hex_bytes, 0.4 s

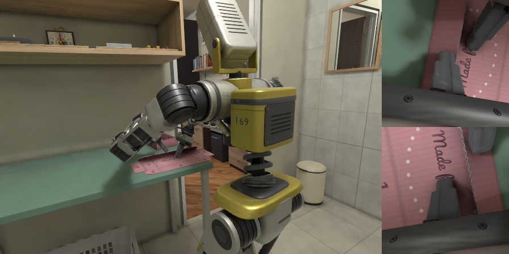R -93 356 978, -47 86 -22, -45 -1 89, 0. L -154 328 1001, 52 83 18, 44 -8 -89, 0. Base. Camera 372, -1 20 98, 100 5 0

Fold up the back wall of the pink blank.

800800800800800800FFF7F780A80F800800800FFE800800800
